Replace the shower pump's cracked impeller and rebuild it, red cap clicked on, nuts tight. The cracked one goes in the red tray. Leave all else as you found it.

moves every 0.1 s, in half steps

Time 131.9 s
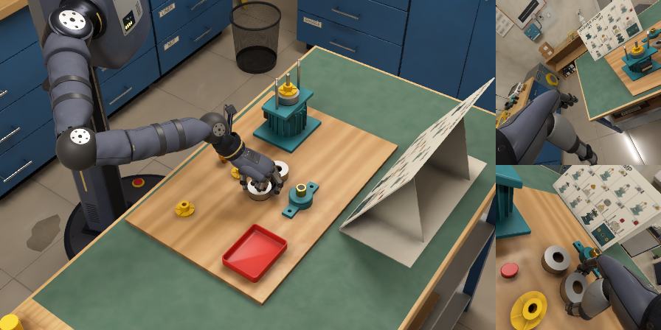C544 R498807543500600500598500479054t515512624i524580625m506580625r490543556l478542551e402743513 L503732700500600500411500545096t515512623i521394624m504394625r487393622l472396602e450721776

R500492500t500499500i500501500m500501500
R500482500t500497500i500502500m500503500
R500460500t500497500i500504499m500504500
R500438504t500501500i500495500m500495500r500497510l501497509
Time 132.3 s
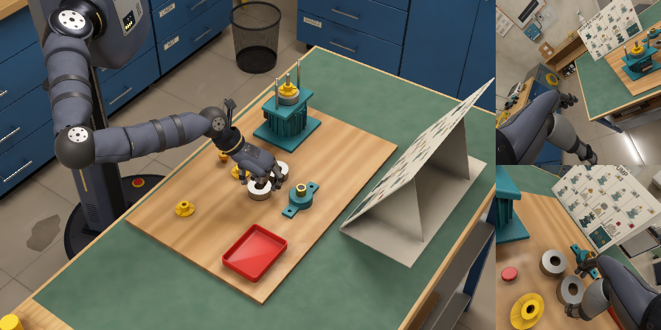C544 R498801543500600500598500479060t515508624i524584625m506584626r490543556l478542551e402741513 L503732700500600500411500545096t515512623i521394624m504394625r487393622l472396602e450721776

R504418516t500501500i500488500m500488500
R511404530t500501500i500488500m500488500r500499508
R517402545t501509500i499499500m500499499r500501502l500500501
R519406555t500503500i500498500m500497500l500500501e549472508
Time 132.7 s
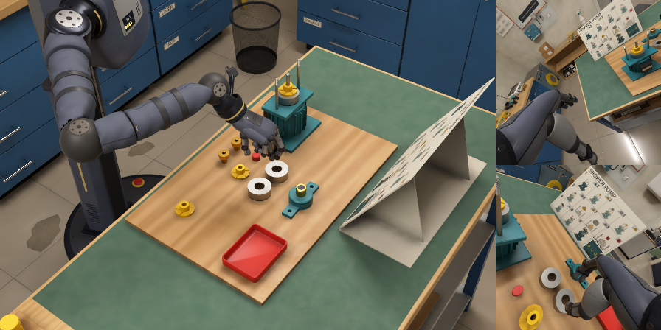C544 R500780551500600500598500479045t515514625i524574625m506574625r490540566l479539559e406736513 L503732700500600500411500545096t515512623i521394624m504394625r487393622l472396602e450721776

R520408562t500510500i500498500m500498500l501500500e556470512
R520408562t500503500m500498500l501500500e564470519
R521410563t501511499i499494499m500495499r500500498l500500498e566468523
R524418569t500505500i500499500m500499500r500499500l499500500
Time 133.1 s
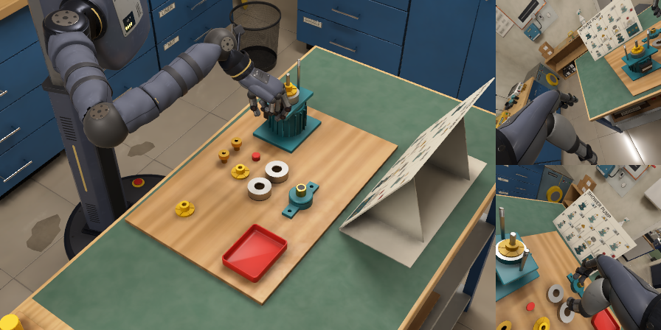C544 R505760565500600500598500479032t516522624i523568625m506569625r490541565l479539559e419730517 L503732700500600500411500545096t515512623i521394624m504394625r487393622l472396602e451721776

R528430580t500506499i500498499m500497499
R530448590t499500500i500502500m500502500r500500501l500500501
R534468597
R536484601i500502501m500502501e580482565
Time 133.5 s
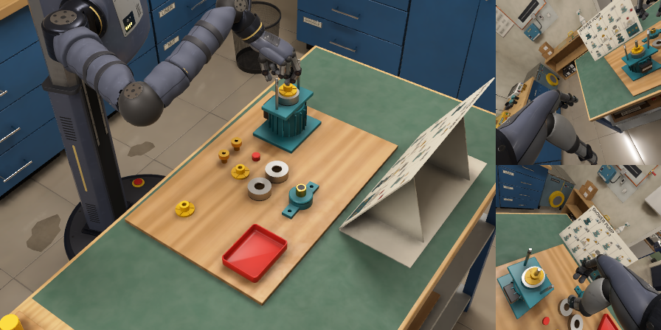C544 R512750585500600500598500479031t515523624i523570625m506570625r490540566l478539560e437724527 L503732700500600500411500545096t515512623i521394624m504394625r487393622l472396602e451721776

R534494597e571486565
R529500586e557488558
R519510560e536496540
R511520535e521512523
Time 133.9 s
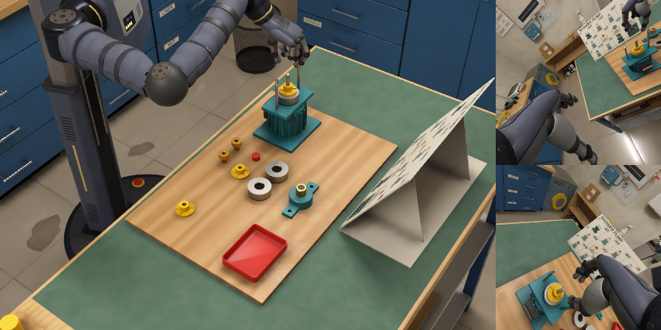C544 R517751601500600500598500479032t515523624i524570626m506571625r490540566l478539560e449722539 L503732701500600500411500545096t515512623i521394624m504394625r487393622l472396602e450721776

R505518513e507512510
R501512502
R499504498
hold
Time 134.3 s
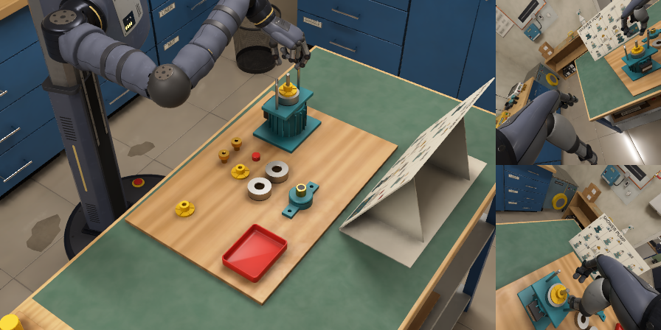C544 R518754602500600500598500479032t515523624i524570626m506571625r490540566l478539560e450723541 L503732700500600500411500545096t515512623i521394624m504394625r487393622l472396602e451721776

hold
hold
R500528500
R500556500
R500568500
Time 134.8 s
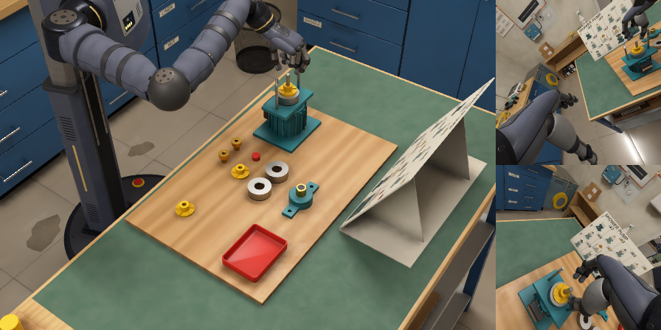C544 R518760602500600500598500479032t515523624i524570626m506571625r490540566l478539560e450727540 L503732700500600500411500545096t515512623i521394624m504394625r487393622l472396602e451721776

R500566500t500504500i500495500m500495500
R498552501t500505500i500494500
R497532499i500494500m500494500
R500518500t500504500i500494500m500494500
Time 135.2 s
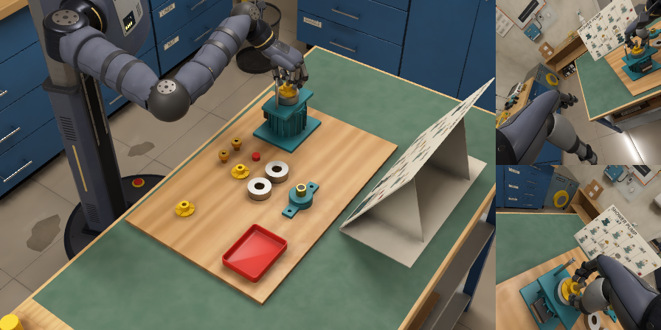C544 R518771602500600500598500479023t515527624i524565626m506565626r490540566l478539560e449733540 L503732700500600500411500545096t515512623i521394624m504394625r487393622l472396602e451721776

R500510500t500503500i500494500m500494500
Rt500504500i500494499m500494499
Rt500502499i500498499m500498499
Rt501509498i499496499m500496498r500500498l500500498
Rt501515496i498493498m499493497r500500497l501500497
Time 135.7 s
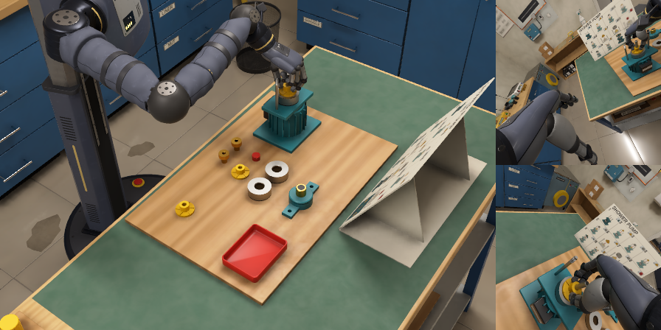C544 R518772602500600500598500479017t515529624i524561626m506562626r490540565l478539559e449734540 L503732700500600500411500545096t515512623i521394624m504394625r487393622l472396602e451721776

Rt501517495i498491497m499492496
R500498500t501517495i499490497m500490496r500500497l501501497
R500492500r500500497
R500470500r500500497l500500498e501480497
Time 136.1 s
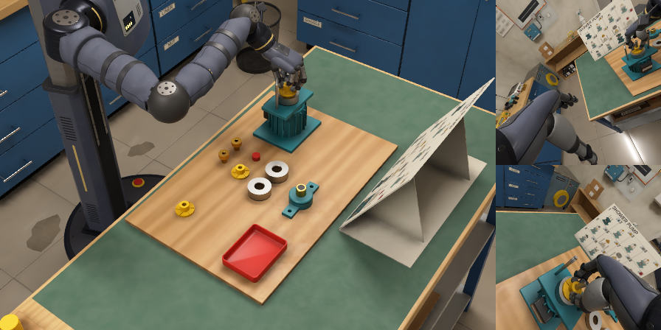C544 R518772602500600500598500479015t515530624i525560626m507561625r490540561l479540555e449734540 L503732700500600500411500545096t515512623i521394624m504394625r487393622l472396602e450721776

R500448500t502517495r500500497l500500498e505466502
R500424500e504456500
R497408499r500501497l500501498
R494412492
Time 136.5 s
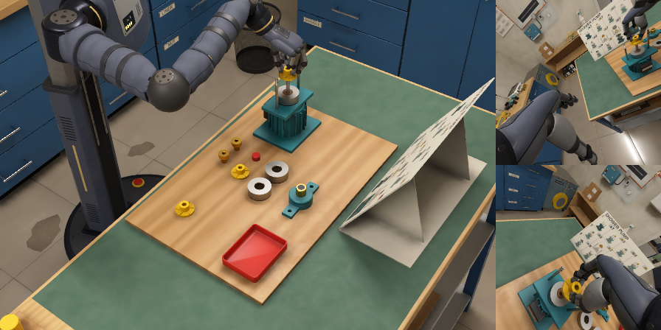C544 R518756602500600500598500479015t515530624i525559626m507561625r491540558l479540553e450725540 L503732700500600500411500545096t515512623i521394624m504394625r487393622l472396602e450721776

R485428483
R470454464r499501499l500501499
R456480444
R442496426
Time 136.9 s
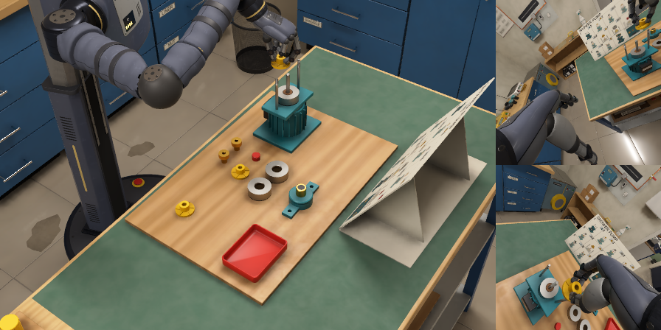C544 R512746595500600500598500479015t515530624i525559626m507561625r490542557l478541552e445721534 L503732701500600500411500545096t515512623i521394624m504394625r487393622l472396602e450721776

R434506419t503517495r500502499e422510430
R431518418e411512431
R433532422
R441550429
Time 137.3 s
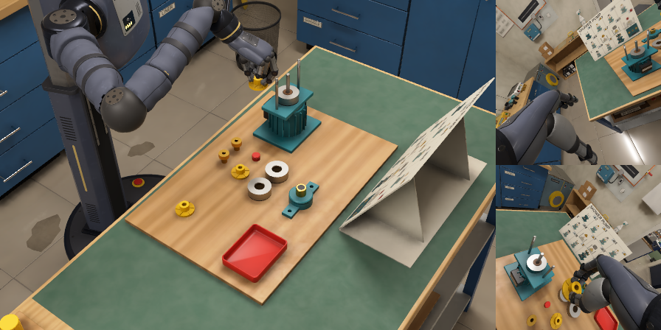C544 R497750577500600500598500479015t516530624i525559626m507560625r490543556l478542551e426724520 L503732700500600500411500545096t515512623i521394624m504394625r487393622l472396602e450721776

R447566435
R452578441
R456582444
R457584446
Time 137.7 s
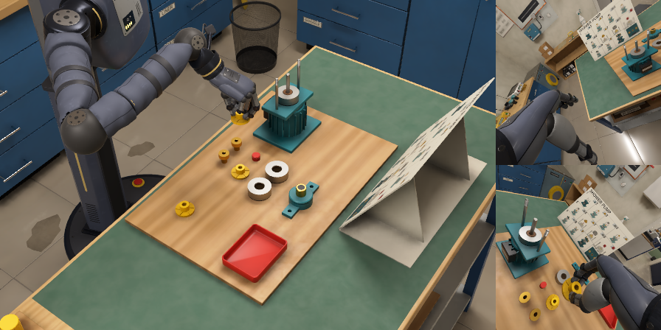C544 R486766564500600500598500479015t516530624i525559626m507560625r490543556l478542551e405731512 L503732700500600500411500545096t515512623i521394624m504394625r487393622l472396602e450721776

R455584447
R456584449i497491497m499492497l500500499
R459586451
R468592460
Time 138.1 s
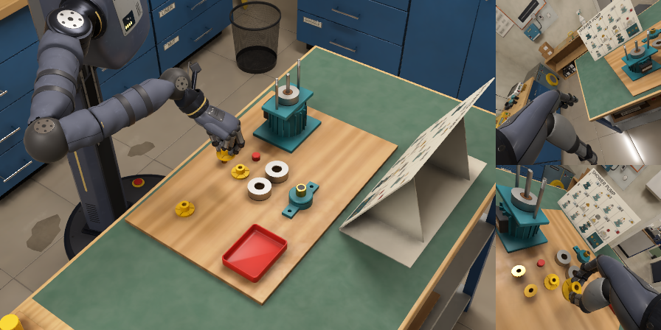C544 R477785552500600500598500479015t516530624i524560626m506560625r490543556l478542551e387733510 L503732700500600500411500545096t515512623i521394624m504394625r487393622l472396602e450721776

R477594473
R489582488
R498566496e507510501
R501544502e509508500
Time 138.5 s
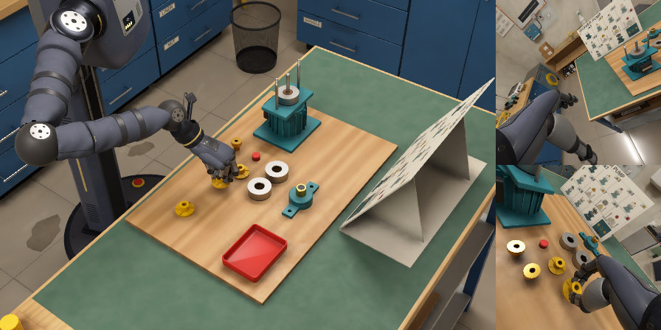C544 R474803549500600500598500479015t516530624i524560626m506560625r490543556l478542551e384736510 L503732700500600500411500545096t515512623i521394624m504394625r487393622l472396602e450721776

R503524501
R498512501
hold
hold
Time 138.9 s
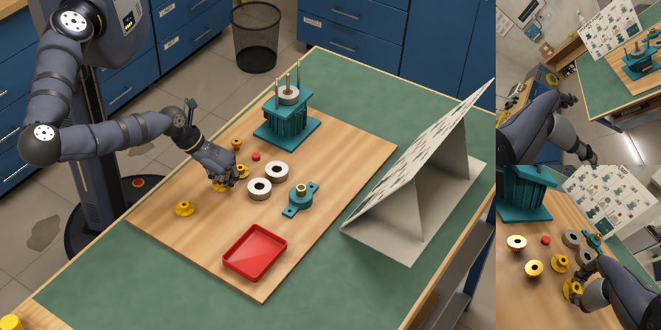C544 R474806549500600500598500479015t516530624i524560626m506560625r490543556l478542551e384737510 L503732700500600500411500545096t515512623i521394624m504394625r487393622l472396602e450721776

hold
R500500500t500509498i499495499m500496499
R500498500t500501500i500500501m500499500
R500494500t500499500i500501500m500501500
R499486498t500498499i500503499m500503499
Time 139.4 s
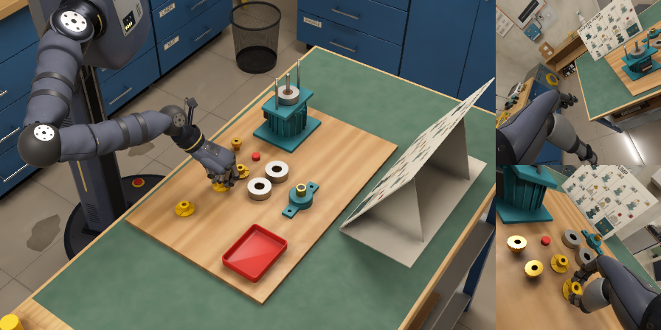C544 R474805549500600500598500479018t516528625i524561626m506562626r490543556l478542551e384737510 L503732700500600500411500545096t515512623i521394624m504394625r487393622l472396602e450721776

R500468500t500497499i500504499m500504499
R501450502t500493500i500510500m500509500r500499502l500499501
R508430512t500494500i500508500r500498505l501498505
R518414522t500498500m500504500r500499504l501499504
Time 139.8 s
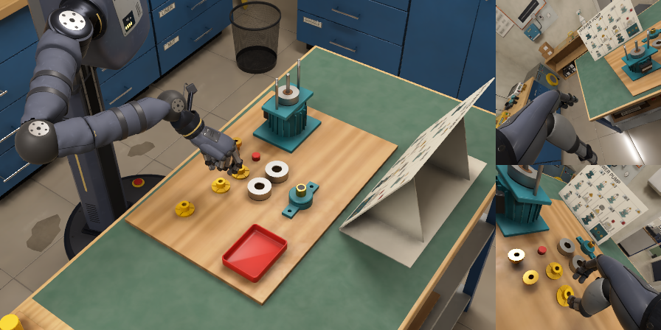C544 R475792550500600500598500479033t515522624i524570626m506570626r490542559l478540554e384734510 L503732700500600500411500545096t515512623i521394624m504394625r487393622l472396602e450721776

R532412535t500492500i500509499m500509499r500498506l501498504
R541418549t500484501i500517500m500517500r500499505l500499504
R543420554t500484500i500516500m500517500r500499504e582494507
R545420553r500500502l500501503e583488509
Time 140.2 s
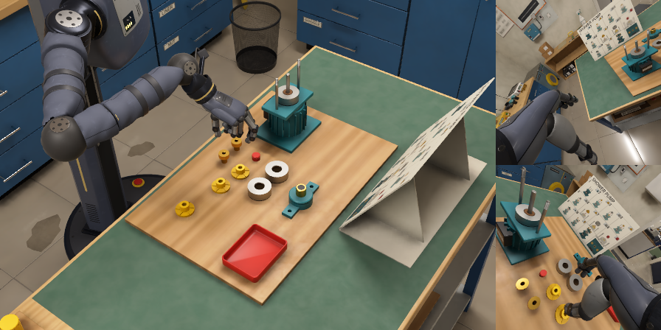C544 R484774561500600500598500479065t515507625i524587626m506587625r490540565l478539558e397733511 L503732700500600500411500545096t515512623i521394624m504394625r487393622l472396602e450721776

R543420552r500500502l501500502e587480516
R543422552
R547426557
R552434563
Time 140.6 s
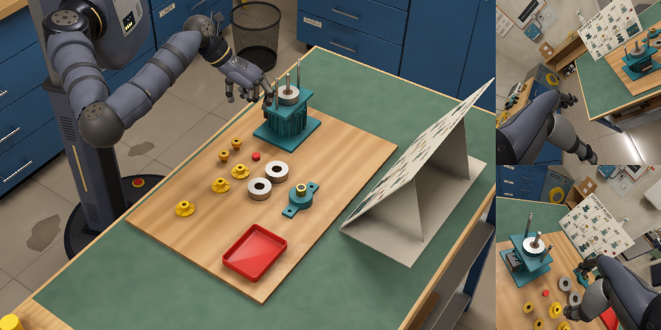C544 R494757573500600500598500479069t515505624i524588626m506589625r490540566l479539560e417728516 L503732700500600500411500545096t515512623i521394624m504394625r487393622l472396602e451721776

R558448569
R561464575
R564478577
R564490577e580486565
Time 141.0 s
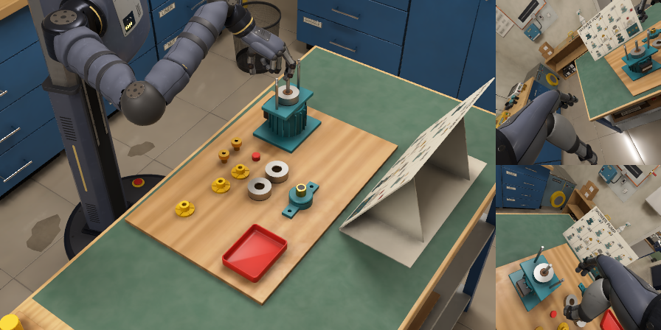C544 R507750589499600500598501479069t515505624i524588626m506589625r490540566l479539560e438725528 L503732700500600500411500545096t515512623i521394624m504394625r487393622l472396602e451721776

R560496573e569488564
R551500564e554492558
R534510544e535502538
R519520524e517508520
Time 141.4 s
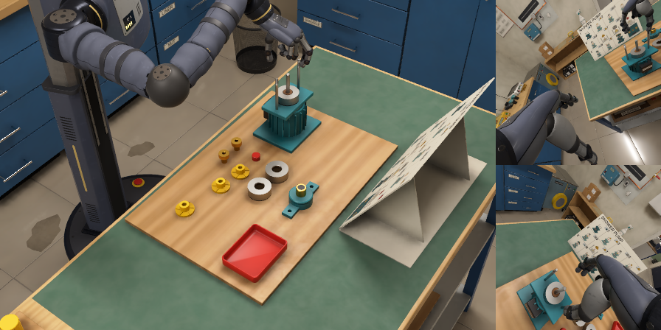C544 R517752602499600500598501479069t515505624i524588626m506589625r490540566l479539560e450723540 L503732701500600500411500545096t515512623i521394624m504394625r487393622l472396602e450721776

R509520509
R503512501
hold
hold
hold
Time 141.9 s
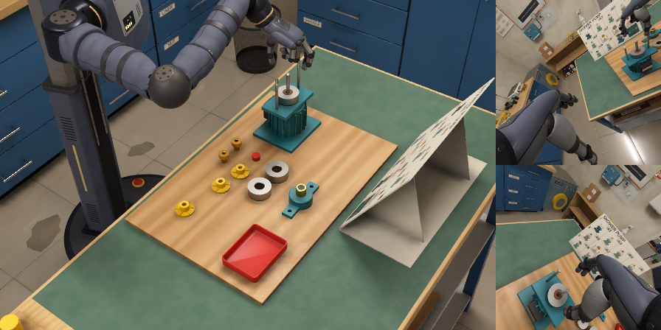C544 R518754602500600500598500479069t515505624i524588626m506589625r490540566l479539560e451724541 L503732700500600500411500545096t515512623i521394624m504394625r487393622l472396602e450721776

R500524500
R500552500
R500568500
R500572500
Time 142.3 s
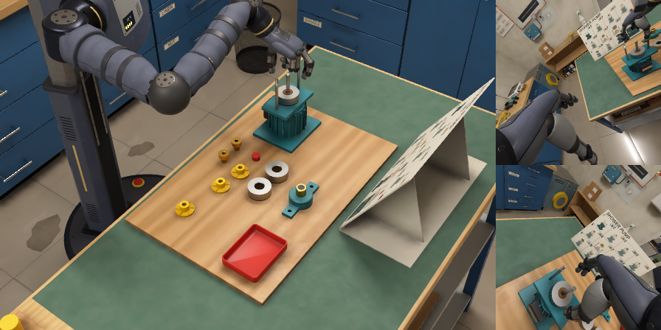C544 R518763602500600500598500479069t515505624i524588626m506589625r490540566l479539560e450729540 L503732700500600500411500545096t515512623i521394624m504394625r487393622l472396602e450721776

R498570501
R498564501t500506500i500496500m500496500e494526496
R500548500t500507500m500495500
R499532498i500495500m500495500
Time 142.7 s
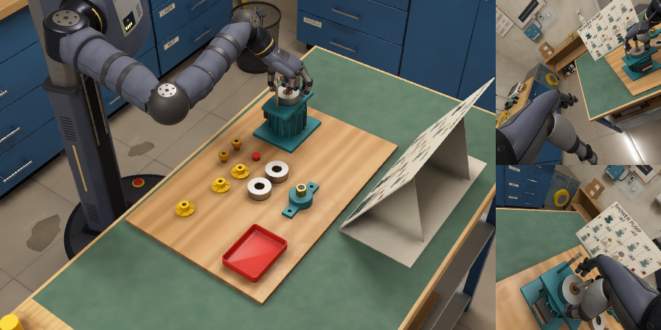C544 R518777602500600500598500479061t515509624i524585625m506586625r490540566l479539560e449736540 L503732700500600500411500545096t515512623i521394624m504394625r487393622l472396602e451721776

R499518498t500505500i500495500m500495500
R500510500t499500500i500495500m500495500
R500504500t500499500i500500499m500495500
Rt500505500i500499500m500499500r500500499
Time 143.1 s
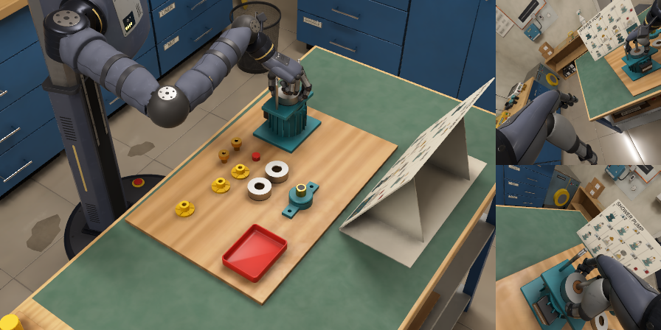C544 R518779602500600500598500479056t515510624i524582625m506581625r490540566l479539560e448737540 L503732700500600500411500545096t515512623i521394624m504394625r487393622l472396602e451721776

Rt501513499i499496500m500498499r500500497l500500498
Rt501520498i499492500m500494499
Rr500500497l501500497
R500496500t501518498i499490499m500490498r500500497
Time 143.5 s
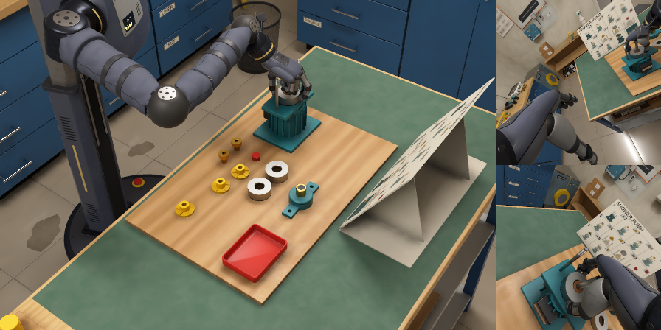C544 R518779602500600500598500479053t515513624i524582625m506582625r490540563l479539558e448737540 L503732700500600500411500545096t515512623i521394624m504394625r487393622l472396602e451721776

R500492500r500500497l501501497
R500474500r500500497
R500454500r500500497l500500498
R500428500l500500498
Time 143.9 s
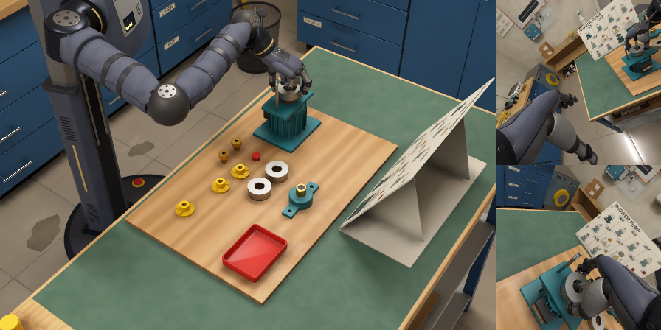C544 R518774602500600500598500479053t515513624i524582625m506581625r490540560l479539554e449735540 L503732700500600500411500545096t515512623i521394624m504394625r487393622l472396602e451721776

R500412500r500501497l500500498
R500406500e509446504
R499410498 Le495496503
R493422486r499501499l500501499
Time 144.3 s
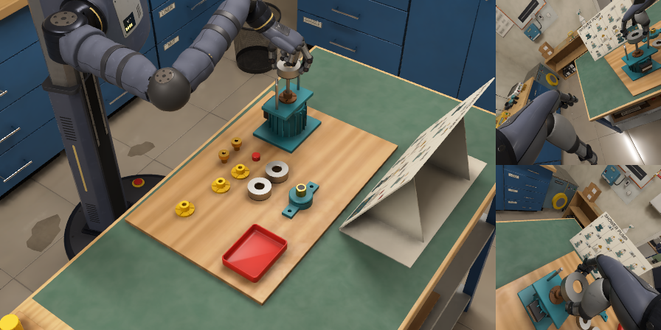C544 R518755602500600500598500479053t515513624i524581625m506581625r490541557l479539552e450724541 L503732700500600500411500545096t515512623i521394624m504394625r487393622l472396602e451721776

R486442469
R476470445
R470488428r500501499l500501499
R464500413
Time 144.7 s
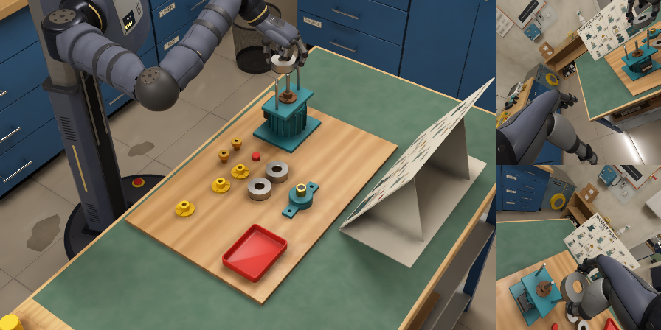C544 R513747591500600500598500479053t515513624i524581625m506581625r490542556l478541551e443721533 L503732700500600500411500545096t515512623i521394624m504394625r487393622l472396602e450721776

R460506408
R459518406
R461530410
R463544415
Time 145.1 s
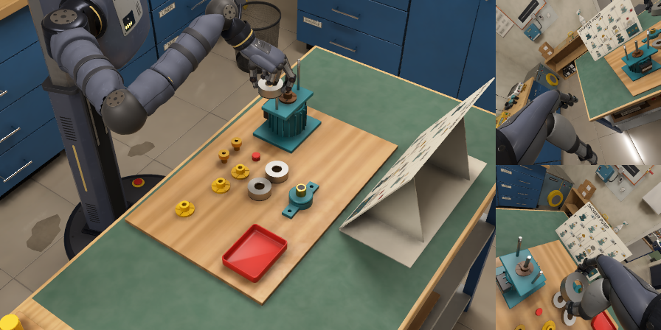C544 R504751571500600500598500479053t515513624i524581625m506581625r490542556l478541551e426726520 L503732700500600500411500545096t515512623i521394624m504394625r487393622l472396602e450721776

R466554421
R468564424
R470570428
R469570431
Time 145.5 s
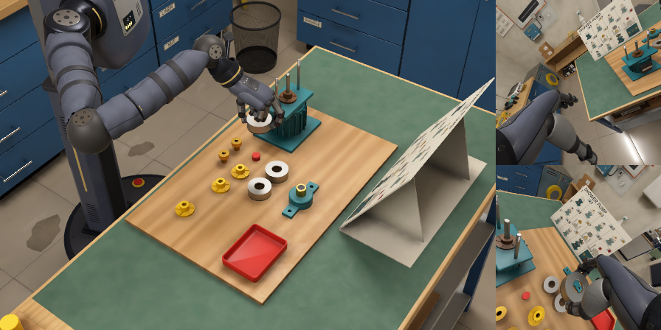C544 R497764554500600500598500479053t515513624i524581625m506581625r490542556l478541551e408731513 L503732700500600500411500545096t515512623i521394624m504394625r487393622l472396602e450721776

R469570431e426506484
R471570430
R471570430
R471570434
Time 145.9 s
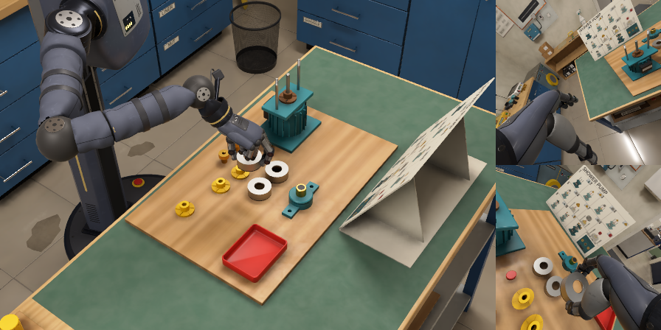C544 R491780539500600500598500479053t515513624i524581625m506581625r490542556l478541551e393733510 L503732700500600500411500545096t515512623i521394624m504394625r487393622l472396602e450721776

R473572439
R481578454
R488582472
R495572489
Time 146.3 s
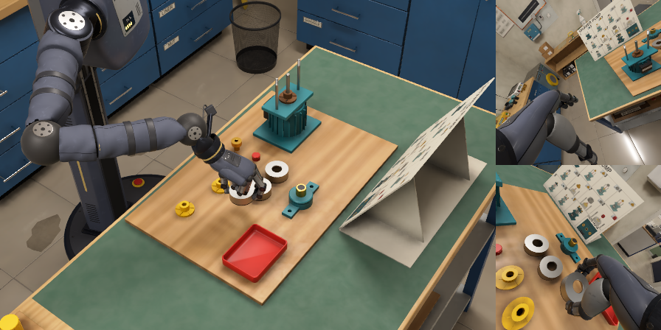C544 R487797529500600500598500479053t515513624i524581625m506581625r490542556l478541551e387735510 L503732700500600500411500545096t515512623i521394624m504394625r487393622l472396602e450721776

R499558498
R501538502
R498522501
R500508500
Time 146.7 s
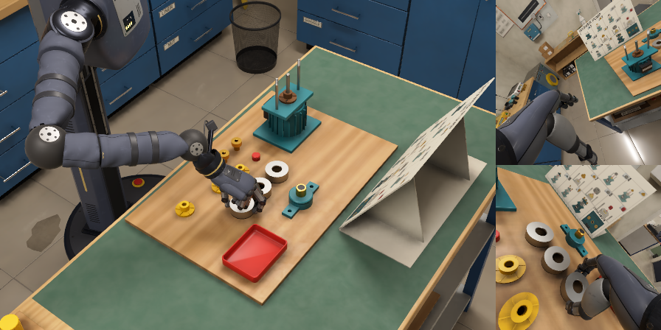C544 R486807528500600500598500479053t515513624i524581625m506581625r490542556l478541551e388738511 L503732700500600500411500545096t515512623i521394624m504394625r487393622l472396602e451721776

R500502500
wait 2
R500500500t501509500i500495500m500496500
R500498500t500501500i500500501m500499500
R500494500t500499500i500502500m500501500
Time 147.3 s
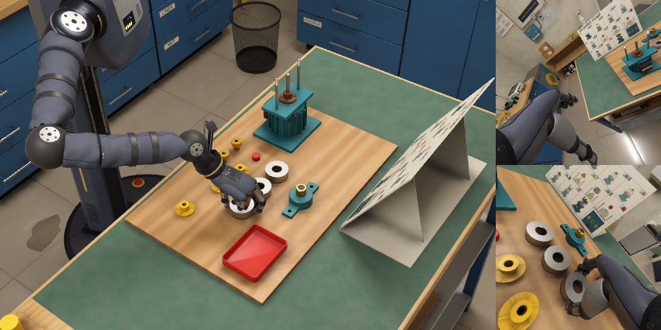C544 R486807528500600500598500479055t515512625i524583626m506582625r490542556l478541551e388738511 L503732700500600500411500545096t515512623i521394624m504394625r487393622l472396602e451721776

R500486500t500498500i500503500m500503500
R500468500t500497500i500504500m500504500
R501452502t500493500i500506500m500506500r500499502l500499501
R504432512i500504500r500497503l501497503
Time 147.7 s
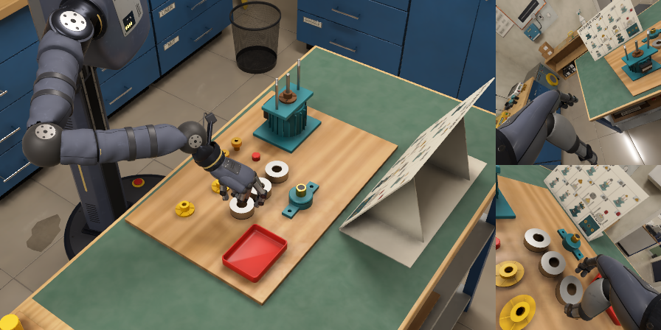C544 R487799529500600500598500479066t515507625i524588626m506587625r490542557l478541552e387737510 L503732700500600500411500545096t515512623i521394624m504394625r487393622l472396602e451721776

R510420524t500505500i500497500m500495500r500498510l501498509e507476496
R517420543t500511500i500490500m500488500
R526428559t500511500i500490500m500488500
R530432568t500510500i500489500m500488500
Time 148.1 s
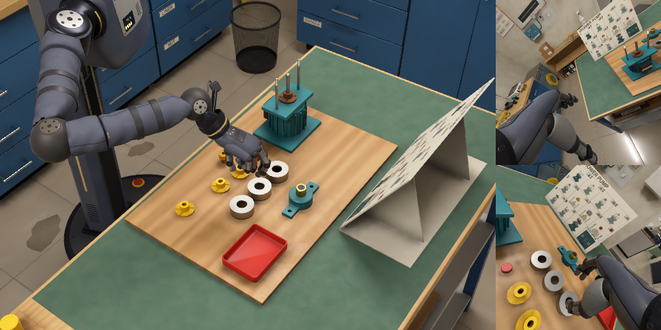C544 R491782539500600500598500479047t515516625i524579626m506576625r490540566l479539560e392733510 L503732700500600500411500545096t515512623i521394624m504394625r487393622l472396602e450721776

R530430572t500508500i500494500m500495500
R530430572t500502500i500494500m500496500
R530432572t500503500i500496500
R530432572t500503499i500496499m500496499r500500499l500500499
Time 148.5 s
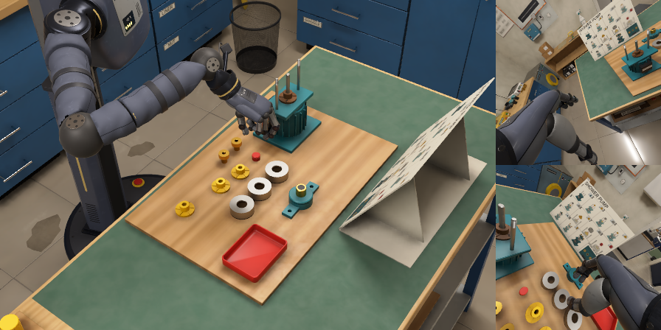C544 R498767555500600500598500479035t515522625i524571626m506571625r490540566l479539560e406732513 L503732700500600500411500545096t515512623i521394624m504394625r487393622l472396602e450721776

R530432572t500502500i500499500m500499500r500500499e577478523
R532438576t500501500r500500501e580472529
R535446581r500500501
R538458586
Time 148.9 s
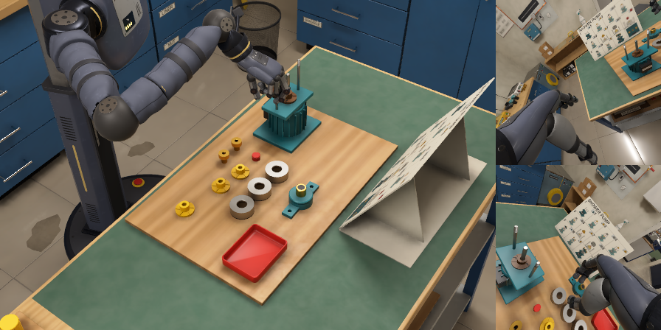C544 R505754572500600500598500479032t515523625i524571626m506570625r490540566l479539559e424727519 L503732700500600500411500545096t515512623i521394624m504394625r487393622l472396602e451721776

R539468590
R538482593
R538492593
R536496587e564488559
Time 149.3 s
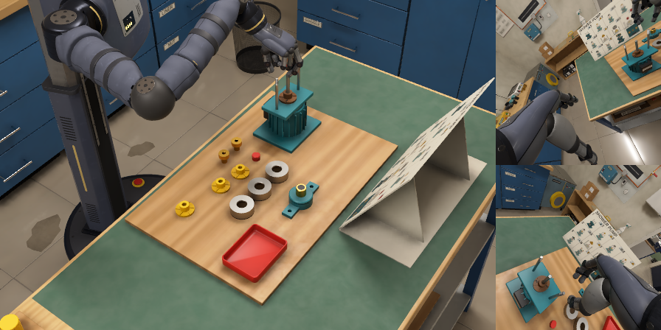C544 R513750592499600500598500479032t515523625i524571626m506570625r490540566l479539559e442725532 L503732700500600500411500545096t515512623i521394624m504394625r487393622l472396602e451721776

R531498574e551488555
R522510552e533498537
R513520529
R504520512
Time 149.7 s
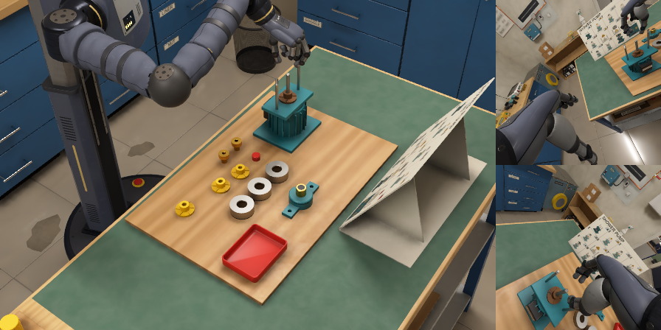C544 R518753602500600500598500479032t515523625i524571626m506570625r490540566l479539559e451724541 L503732700500600500411500545096t515512623i521394624m504394625r487393622l472396602e450721776

R501512502
R499504498
hold
R500500500
hold
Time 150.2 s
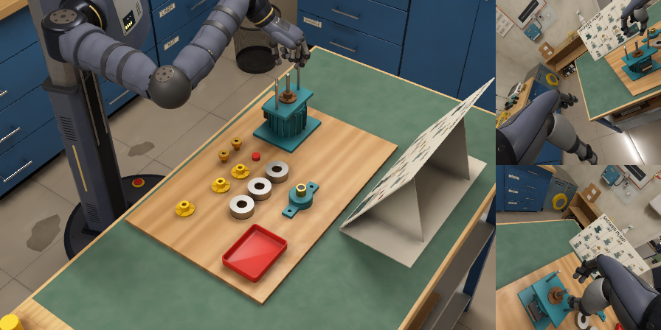C544 R518754602500600500598500479032t515523625i524571626m506570625r490540566l479539559e451725541 L503732700500600500411500545096t515512623i521394624m504394625r487393622l472396602e450721776

R500504500
R500524500
R498546501
R499560498
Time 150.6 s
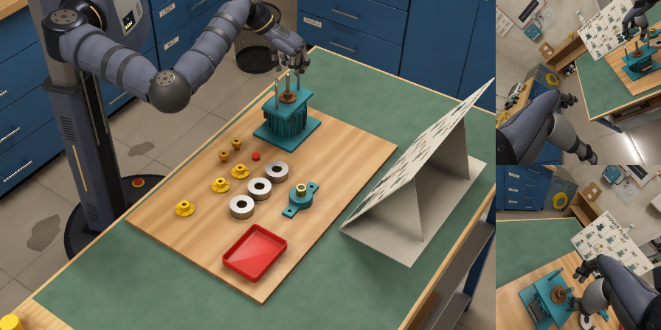C544 R518761602500600500598500479032t515523625i524571626m506570625r490540566l479539559e450728541 L503732700500600500411500545096t515512623i521394624m504394625r487393622l472396602e450721776

R499568498
R500570500
R500564500t500505500i500494500m500496500
R500546500t500506500i500493500m500495500e493520495
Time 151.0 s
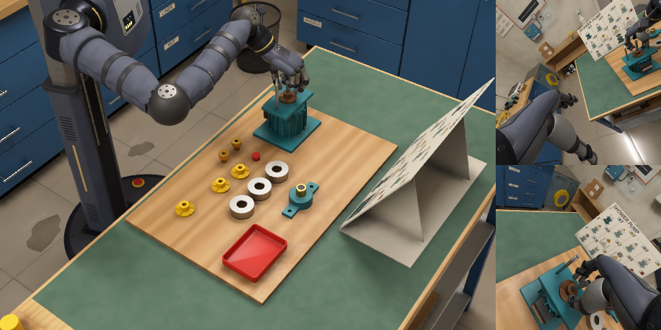C544 R518775602500600500598500479027t515526625i524568626m506568625r490540566l479539559e449736540 L503732700500600500411500545096t515512623i521394624m504394625r487393622l472396602e450721776

R498530501i500493500m500495500e496508497
R498518501t500505500i500493500m500495500
R500510500t500504500i500493500m500495500
Rt500502500i500493500m500497500
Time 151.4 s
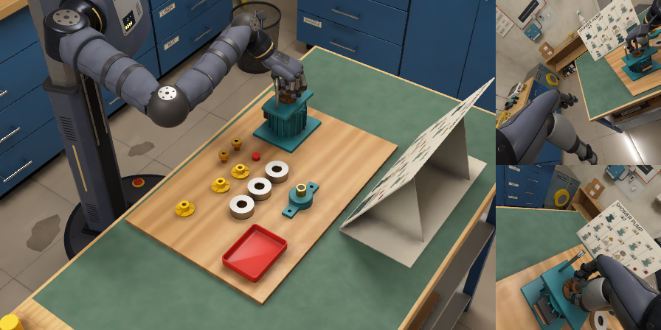C544 R518778602500600500598500479017t515529625i524560626m506563626r490540566l479539559e448737540 L503732700500600500411500545096t515512623i521394624m504394625r487393622l472396602e450721776

Rt500506498i499496498m500497498r500500499
Rt501513496i498495497m500495497r500500497l500501498
Rt502516495i498494497m500494497l501500497
Rt501512496i499494498m500495498r500500497l501501497
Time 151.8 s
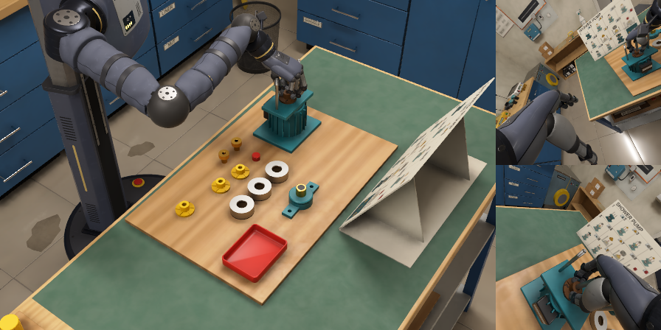C544 R518778602500600500598500479015t515531624i524560626m506562625r490540564l479539557e448737540 L503732700500600500411500545096t515512623i521394624m504394625r487393622l472396602e450721776

R500496500r500500497l501501498
R500490500r500500497l500500498
R500472500t501512497r500500497l500500498
R500452500
